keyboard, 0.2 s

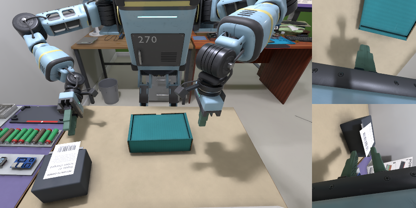R -299 402 377, 18 31 -93, 5 -95 -30, 30. L 144 369 374, 1 100 0, -3 0 100, 0. Base. Camera 1293, -1 62 79, 100 1 0

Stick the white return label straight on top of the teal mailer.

R> d7 f6 s25 x4
